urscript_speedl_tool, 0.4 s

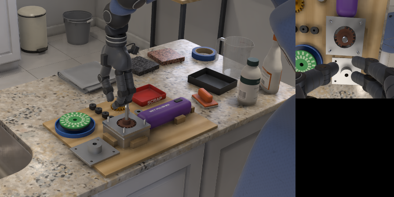R -70 703 1310, -1 100 -1, 65 0 -76, 22, tips 0 -22 176, 15 22 178, -15 23 177. Base. Camera 1784, 2 47 88, 100 -4 0

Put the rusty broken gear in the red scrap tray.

speedl(in_tool([0.106, -0.011, -0.002, 0.00, 0.00, 0.00]), a=5)
rq_move(218)
set_thumb([0.000, -0.015, 0.007])
set_index([0.000, 0.011, 0.005])
set_middle([0.000, 0.008, 0.005])
set_base([0.000, 0.000, 0.000])
